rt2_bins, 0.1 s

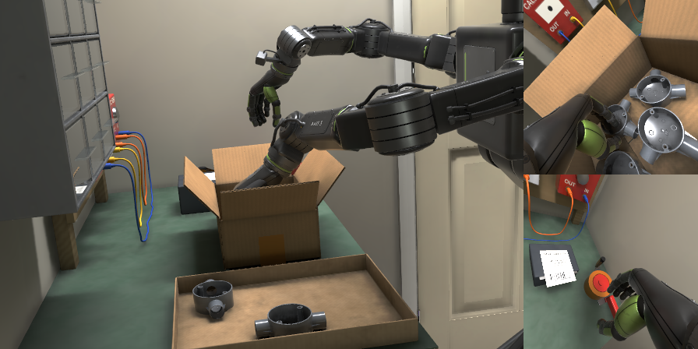R 520 -356 196, -1 1 -100, 70 -71 -1, 50, tips 15 14 124, 21 79 125, 4 79 125, -12 80 122, -28 82 109. L 570 36 45, 1 0 -100, -99 14 -1, 15, tips 14 -29 124, 23 -58 126, 6 -61 125, -10 -42 57, -22 -41 51. Base. Camera 559 1201 450, -1 -97 -24, -100 3 -8

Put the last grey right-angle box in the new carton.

0 128 128 128 128 128 128 122 128 128 128 128 128 128 128 128 128 128 128 128 128 128 128 128 128 136 128 128 128 55 128 136 128 128 121 129 128 119 128 128 128 129 128 128 128 128 128 128
